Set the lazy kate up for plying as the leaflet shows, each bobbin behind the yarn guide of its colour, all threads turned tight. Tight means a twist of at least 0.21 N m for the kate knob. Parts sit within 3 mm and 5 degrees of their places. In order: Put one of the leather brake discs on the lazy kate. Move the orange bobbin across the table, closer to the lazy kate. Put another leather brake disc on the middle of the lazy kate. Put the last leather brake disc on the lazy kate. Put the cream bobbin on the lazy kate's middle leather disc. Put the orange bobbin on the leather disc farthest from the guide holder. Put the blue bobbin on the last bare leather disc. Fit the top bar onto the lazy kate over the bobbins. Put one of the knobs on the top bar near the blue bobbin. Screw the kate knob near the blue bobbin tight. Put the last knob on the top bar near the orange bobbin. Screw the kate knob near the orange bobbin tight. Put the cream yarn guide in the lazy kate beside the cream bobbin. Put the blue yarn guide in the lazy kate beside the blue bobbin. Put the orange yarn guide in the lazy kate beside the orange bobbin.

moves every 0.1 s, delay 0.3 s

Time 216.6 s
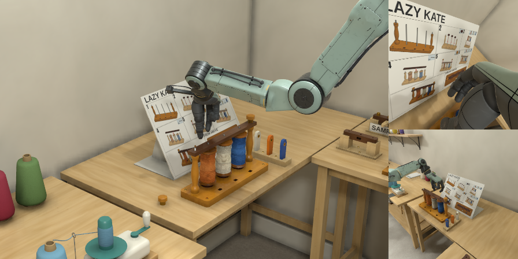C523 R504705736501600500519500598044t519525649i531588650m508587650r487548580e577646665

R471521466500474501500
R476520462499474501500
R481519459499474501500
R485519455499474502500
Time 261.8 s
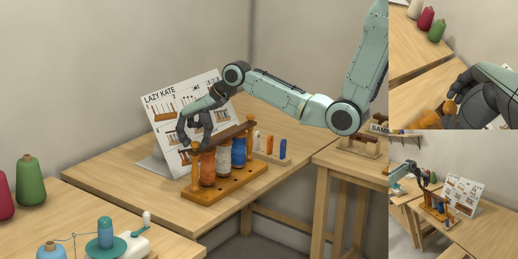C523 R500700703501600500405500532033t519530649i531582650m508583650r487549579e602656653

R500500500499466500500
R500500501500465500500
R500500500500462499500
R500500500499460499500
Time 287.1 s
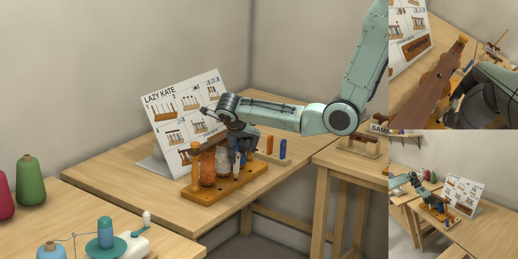C523 R534723723489599509564500577011t519535648i521576650m508554576r486551568e600656652

R499506499501501499500
R499508500
R500509500
R501509500
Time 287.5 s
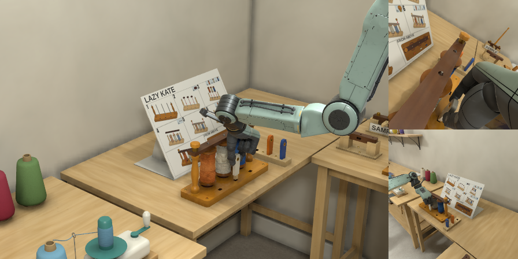C523 R534724723489599509565500576011t519535648i521576650m508554576r486551568e599656653

R500508500
R500505500
hold
R500500500
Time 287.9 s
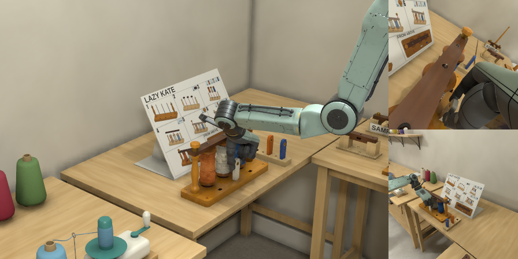C523 R534728723490599510565499576011t519535648i521576650m508554576r486551568e598656653

hold
Rt502511497i502489497
Rt501504499i501496499
Rt500499500i500501500
hold
Rt500499500i500501500
Rt500499500i500501500
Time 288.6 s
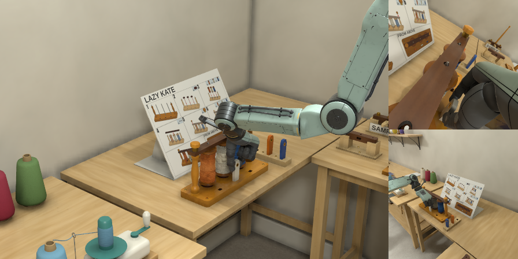C523 R534729723490599510565499576011t520535648i521576650m508554576r486551568e598656653

Rt500497500i499503500
Rt500493500i499507500m500499504r500499503
Rt500493500i499508500m500499508r500498507
Rm500498509r500497508
Rm500500507r500498508
Rm500500506
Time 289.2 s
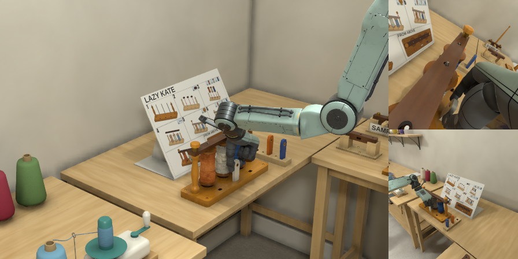C523 R534729723490599510565499576018t519530649i520581650m508553577r486551568e598656653

R500498500m500500503r500500503
R500488500m500500503r500500502
R500477500
R501466501
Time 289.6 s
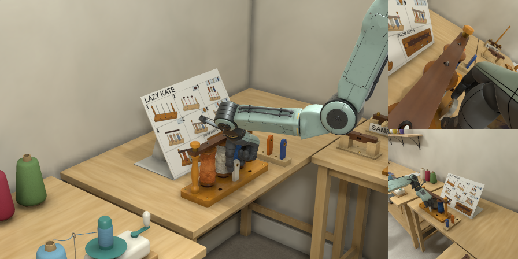C523 R534729723490599510565499576025t519526648i520587650m508552587r487548578e598656653

R504459504
R511458510
R518463518
R527477527
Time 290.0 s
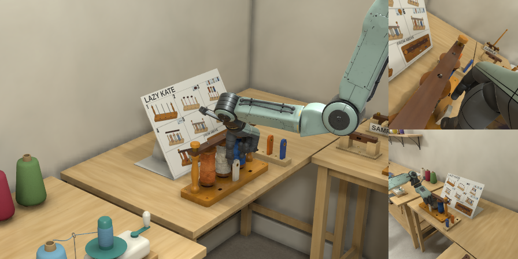C523 R534720723489599510565499576025t519525648i520587650m508552589r487548580e600656652

R533491532
R535502534500499500500
R535509534
R535513534
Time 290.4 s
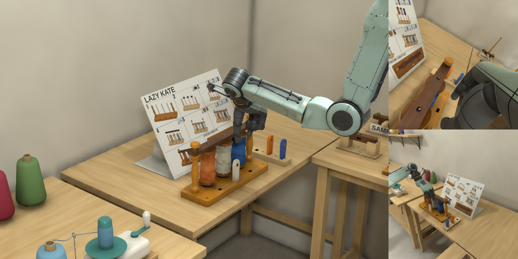C523 R541704731489599510565500576025t519525648i520587650m508552590r487548580e603657653

R535514533
R535514533
R535514533
R534513533
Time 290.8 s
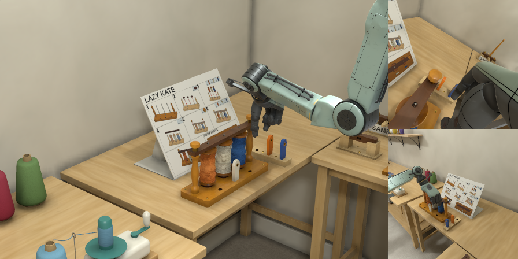C523 R557707746489599509564500577025t519525648i520587650m508552590r487548580e608657654

R531513531500500500500
R522514521
R512514511
R504510504
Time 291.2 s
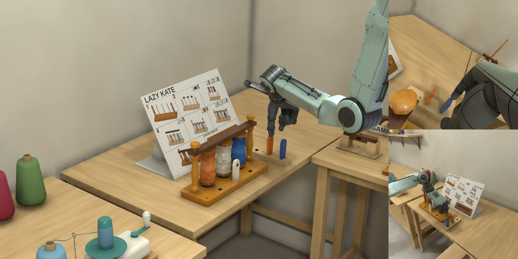C523 R572713760489599509564500577025t519525648i520587650m508552590r487548580e611657658

hold
hold
hold
R500512499
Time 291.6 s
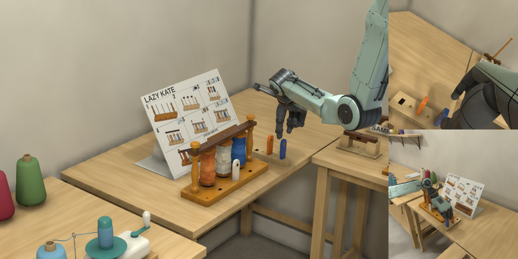C523 R578718766489599508564501577025t519525648i520587650m508552590r487548580e611657660

R500523499
R500526500
R500522500501499499500
R500513500
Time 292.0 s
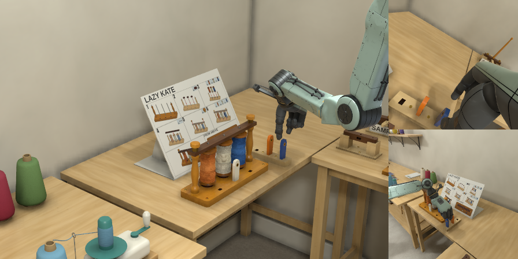C523 R578720766489599509564500577025t519525648i520587650m508552590r487548580e611657660

hold
hold
hold
Rt500501500i500497499
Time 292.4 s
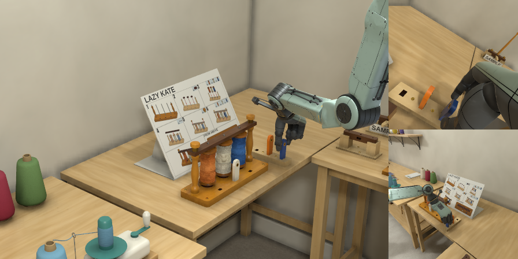C523 R578730766490599509563499578025t519525648i520587650m508552590r487548580e611656661

Rt500505500i500493500
Ri500494500
Rt500504500
Rt500503500i501495500
Rt500503500i501494500
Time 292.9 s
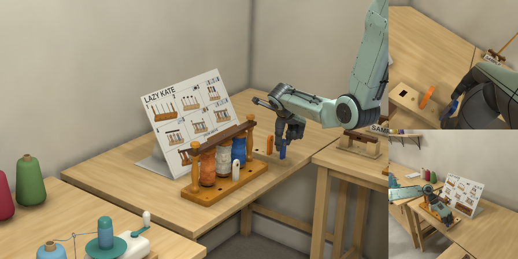C523 R578729766490599509563499578022t519527648i520584650m508552590r487548580e611656661

Rt500504500i501494500
Rt500504500i501494500
Rt500501500i500497499
Rt500507498i501492497m500500498r500501498
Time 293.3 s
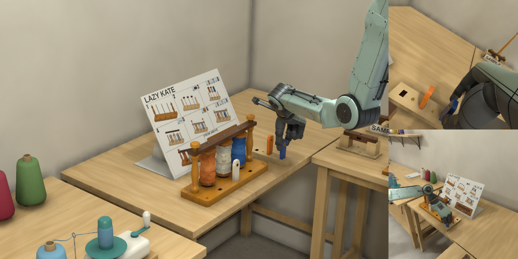C523 R578729766490599509563499578014t520531649i521578650m508552590r487548580e611656661

Rt501513497i502487496m500499496r500500496
Rt501516496i502486496
R500499500i502486496m500500496r500500496
R500491500i502485496m500500496r500500497
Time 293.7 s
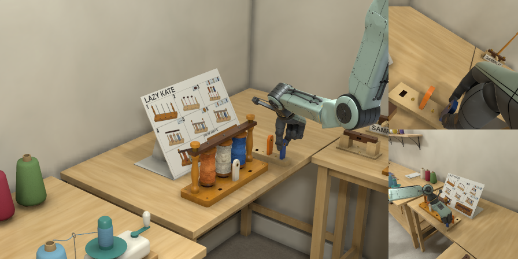C523 R578729766490599509563499578012t519532649i521575650m508552589r487548579e611656661

R500482499t502515496m500500496r500500497
R496477496m500500496r500501497
R489478490
R476487479m500500496r500501497
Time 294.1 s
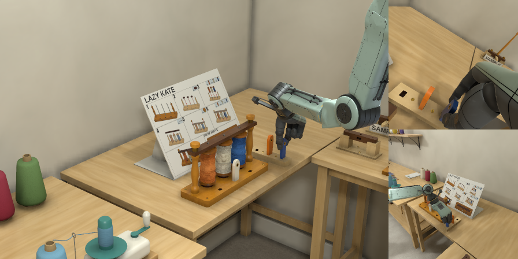C523 R578728766490599509563499578010t519533648i521574650m508552584r487549574e611657661

R465496470
R460500466m500501497r500501497
R459501466
R459502466
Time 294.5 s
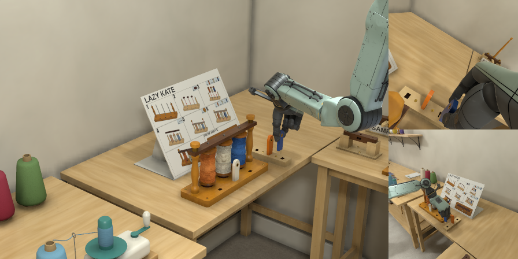C523 R573719761489599510563499577010t519534648i521574650m509552580r487550571e611657658

R462502468m500501498r500501499
R473507477
R486512488
R495510496
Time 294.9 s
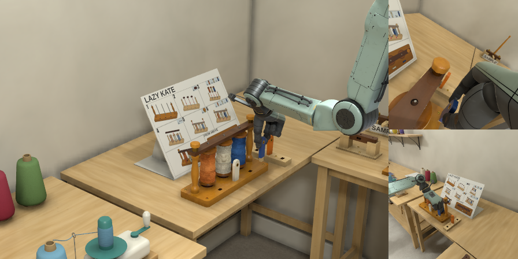C523 R555720746490599510563499577011t519534648i521574650m509553577r486551568e607657655

hold
hold
hold
R500502500500502500500
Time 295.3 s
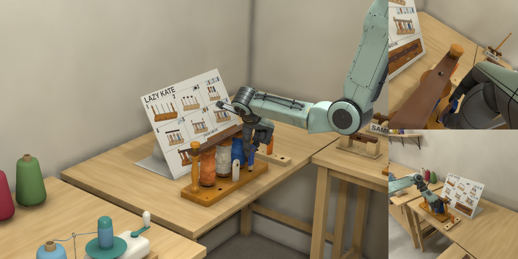C523 R547723740490599510563499577011t519534648i521574650m509554575r486551568e604657655

R500504500501503500500
R500507500501502500500
R500510500
R500510500
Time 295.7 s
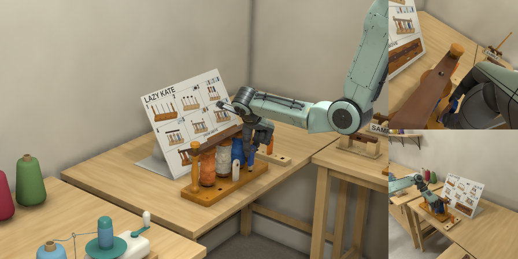C523 R548724740490599510564499577011t519534648i521574650m509554575r486551568e604656655

R500509500
R500506500
hold
hold
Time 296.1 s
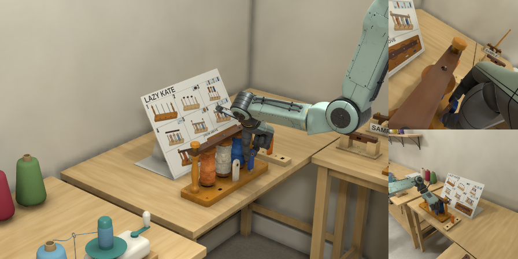C523 R548727740490599510565499576011t519534648i521574650m509554575r486551568e603656656

hold
Rt501508499i501492498
Rt499500500i500499500
Rt500499500i500501500
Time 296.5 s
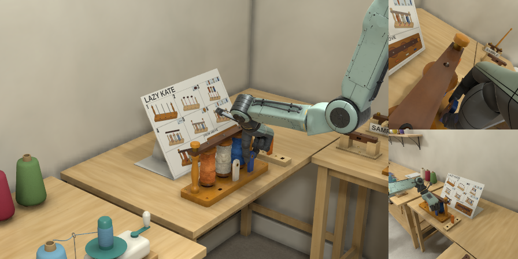C523 R548729740490599511565499576011t519534648i521574650m509554575r486551568e603656656

hold
Rt500500499i500501500
Rt500499500i500501500
Rt500495500i499505500m500500501r500500501
Rt501491500i499511499m500500502r500498506
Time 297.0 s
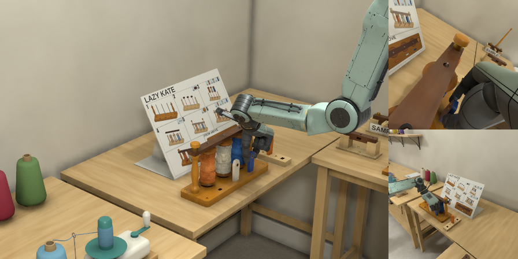C523 R548729740490599511565499576014t519532649i521576651m509554575r486551568e603656656

Rm500498509r500499506
Rt500497500i499506499m500498509r500499506
Rt500501500m499499509r500499506
Rm499501506r500499505
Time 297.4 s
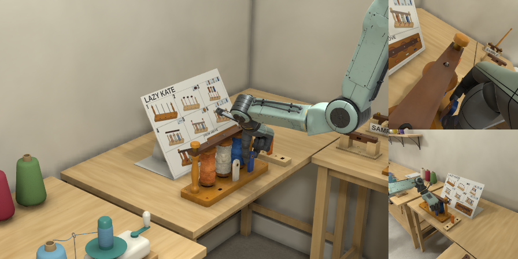C523 R548729740490599511565499576021t519527648i520581651m509554576r487551569e603656656

R500494500m500500503r500499504
R500484500m500501503
R501473500
R502463502
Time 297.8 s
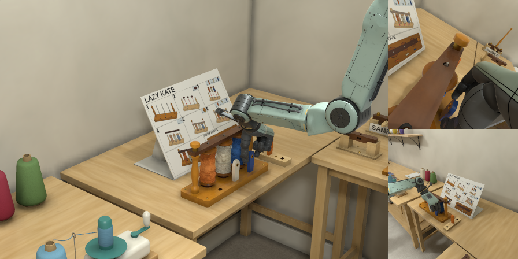C523 R548729740490599511565499576026t519525648i519587650m508552587r487549577e603656656

R509465509
R521477519499500500500
R530493527499499500500
R532506532
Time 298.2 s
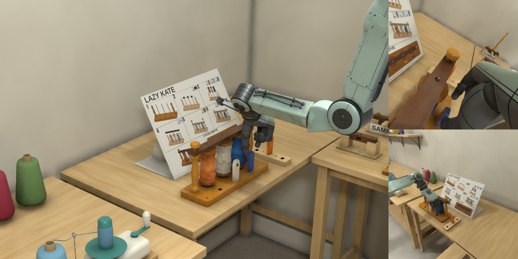C523 R548718740490599511565499576026t520525648i519588650m508552589r487548579e604657655

R529511536
R524509539500500500500
R517506542
R510502545
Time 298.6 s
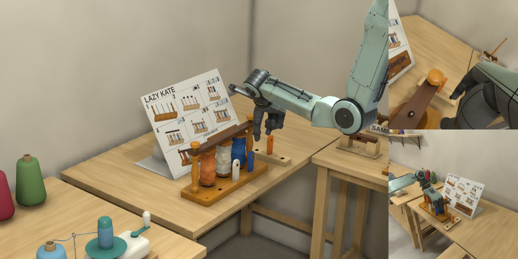C523 R559713751489599509565500576026t520525648i519588650m508553589r487548579e608657657

R505502537500499500500
R502507521
R500508509501500500500
R500504502
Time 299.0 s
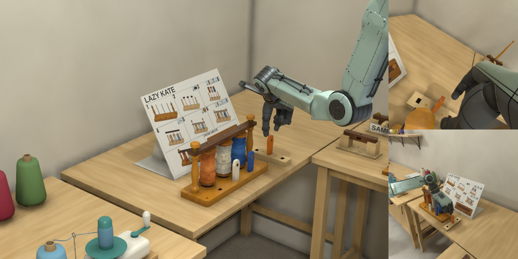C523 R567716769489599508564500576026t520525648i519588650m508553589r487549579e605654667

hold
hold
hold
R499512500
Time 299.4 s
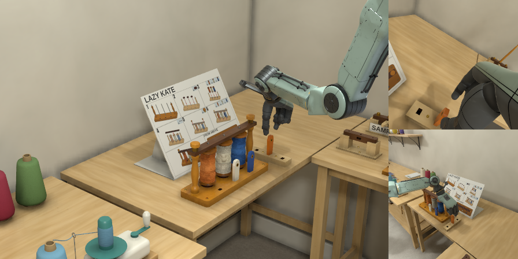C523 R568718775489599508564501577026t520525648i519588650m508553589r487549579e603653671

R499523499
R499526500
R500522500
R500513500
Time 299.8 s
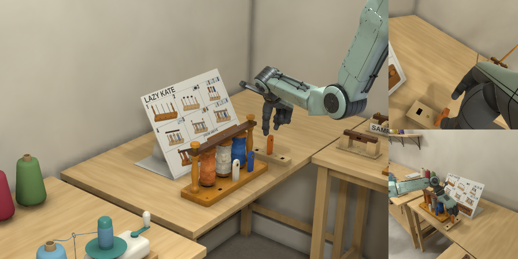C523 R568720775489599509564500577026t520525648i519588650m508553589r487549579e603653671

hold
hold
hold
Rt500501500
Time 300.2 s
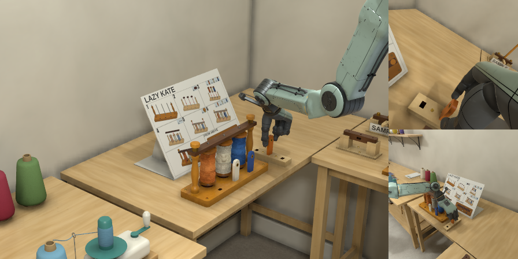C523 R568730775489599509564500577026t520525648i519588650m508553589r487549579e602652673

Rt500504500i500496500
hold
Rt500504500
Rt500503500i501496500
Rt500503500
